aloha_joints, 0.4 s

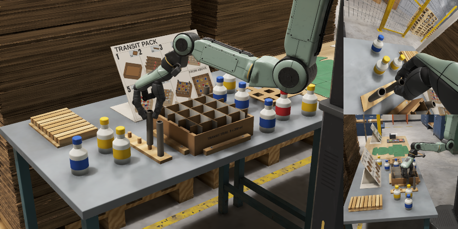R joints -26 1 101 12 -67 -19, 503 266 142, -1 0 -100, 73 68 0, 13, tips 20 38 148, 31 70 150, 8 70 150, -13 49 70. Torso joints 828. Base. Camera -815 994 780, 78 -48 -39, -53 -85 -2
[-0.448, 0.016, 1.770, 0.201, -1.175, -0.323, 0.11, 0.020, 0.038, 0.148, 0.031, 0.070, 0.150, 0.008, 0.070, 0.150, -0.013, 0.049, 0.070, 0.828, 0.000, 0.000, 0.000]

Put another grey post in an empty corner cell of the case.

[-0.372, 0.018, 2.005, 0.304, -1.448, -0.459, 0.00, 0.021, 0.053, 0.144, 0.029, 0.062, 0.147, 0.007, 0.063, 0.147, -0.014, 0.052, 0.067, 0.828, 0.000, 0.000, 0.000]
